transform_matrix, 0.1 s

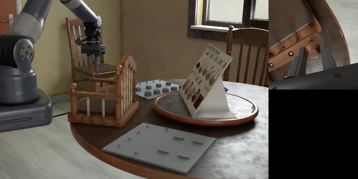R 464 325 183, 0 0 -100, -56 83 0, 27. Base. Camera -83 -1221 535, 43 86 -27, 90 -44 1
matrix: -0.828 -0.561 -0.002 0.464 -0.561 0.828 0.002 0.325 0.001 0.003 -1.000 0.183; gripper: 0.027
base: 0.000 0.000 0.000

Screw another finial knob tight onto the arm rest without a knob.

matrix: -0.828 -0.561 -0.001 0.463 -0.561 0.828 0.003 0.325 0.000 0.003 -1.000 0.175; gripper: 0.000
